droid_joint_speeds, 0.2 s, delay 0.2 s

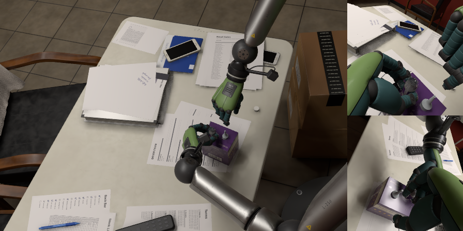R joints 111 -7 -142 89 7 10 107, 471 135 913, -1 0 -100, 13 99 0, 22, tips 15 21 124, 15 72 125, 6 44 74, -10 40 66, -21 39 60. L joints 22 40 -26 82 101 -62 -9, 519 191 863, -34 -70 -63, -90 43 1, 14, tips 20 -30 124, 24 -58 125, 6 -58 124, -10 -43 56, -22 -42 51. Camera 171 766 1998, 36 -43 -83, -87 -47 -14

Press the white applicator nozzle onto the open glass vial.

[-0.11, -0.12, 0.09, -0.24, -0.49, 0.11, 0.49, 0.87, 0.003, 0.020, -0.002, 0.005, -0.021, -0.002, 0.000, 0.000, -0.005, 0.000, 0.000, 0.000, 0.002, 0.005, -0.003, 0.00, 0.00, 0.00, 0.00, 0.00, 0.00, 0.00, 1.00, 0.000, 0.000, 0.000, 0.000, 0.000, 0.000, 0.000, 0.000, 0.000, 0.000, 0.000, 0.000, 0.000, 0.000, 0.000]
